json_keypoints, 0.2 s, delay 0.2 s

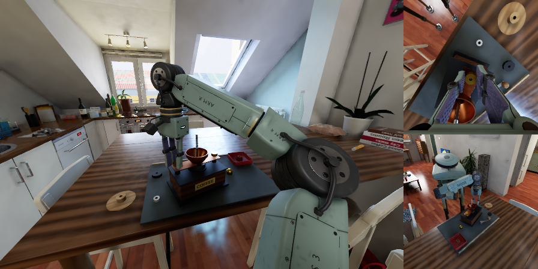R 599 188 132, 1 0 -100, 41 91 1, 23. Base. Head 13 19. Camera 247 21 352, 92 21 -32, 22 -97 0
{"arm": {"points": [597.0, 188.0, 251.6, 589.6, 168.6, 131.4, 607.5, 208.2, 131.8]}, "base": [0.0, 0.0, 0.000], "head": [0.226, 0.331]}

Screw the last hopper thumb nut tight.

{"arm": {"points": [600.4, 190.2, 251.6, 583.3, 187.5, 131.3, 620.5, 196.1, 131.9]}, "base": [-0.1, 0.1, 0.000]}
